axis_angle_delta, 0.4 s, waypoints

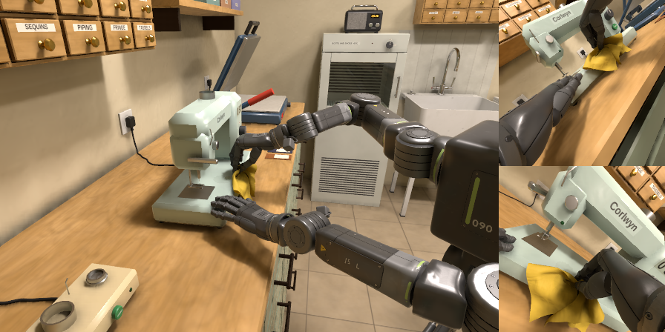R 328 -589 982, 33 -32 -89, 64 -62 46, 0, tips 14 39 124, 22 49 125, 4 48 126, -12 47 122, -28 49 109. L 423 -407 894, 11 -53 -84, -16 83 -54, 29, tips 55 -104 74, 27 -143 97, 4 -153 102, -18 -144 98, -39 -121 88. Camera 773 150 1358, -51 -77 -39, -83 55 -1

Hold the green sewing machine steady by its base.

right position: -4.3 5.1 3.8; rotation: 0.66 0.75 0.09 4.5; thumb: 0.8 4.1 -2.4; index: -0.3 -2.4 -1.3; middle: 0.1 -1.2 -0.7; ring: 0.0 0.1 0.0; little: 0.0 0.0 0.0
left position: 0.1 0.4 -1.5; rotation: 0.95 0.28 0.13 3.5; gripper: 1.4; thumb: 0.0 0.0 0.0; index: 0.0 1.3 1.2; middle: 0.0 0.5 0.6; ring: 0.1 0.8 0.9; little: -0.1 -0.2 -0.3
